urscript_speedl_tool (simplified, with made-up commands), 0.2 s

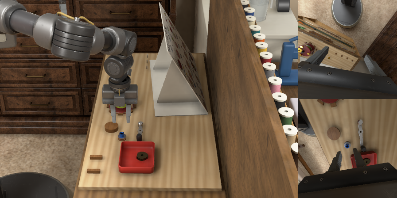R -100 953 1330, 0 100 0, 100 0 -1, 35. L -334 763 1767, 0 100 0, -22 0 98, 110. Base. Camera 1912, -1 55 83, 100 1 0

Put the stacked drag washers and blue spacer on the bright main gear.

right: speedl(in_tool([-0.002, -0.001, 0.074, 0.00, 0.00, 0.00]), a=5)
right: rq_move(173)
left: speedl(in_tool([0.000, 0.000, 0.000, 0.00, 0.00, 0.00]), a=5)
left: rq_move(0)
set_base([0.000, 0.000, 0.00])
